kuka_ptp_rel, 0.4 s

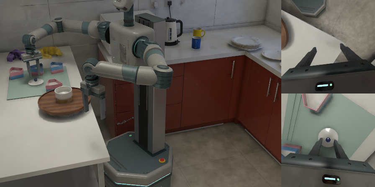R joints 78 72 -80 106 -94 90 -53, 531 -479 72, 0 0 -100, 100 -6 0, 50. L joints 100 62 -91 111 -83 96 -116, 544 372 180, 0 0 -100, -26 97 0, 104. Torso joints 668. Base. Camera 1265 1701 1104, -53 -70 -48, -79 61 0

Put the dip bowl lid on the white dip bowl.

R: PTP_REL {A1 -2.56, A2 -0.13, A3 -0.71, A4 -0.46, A5 -1.42, A6 -3.26, A7 -0.25}
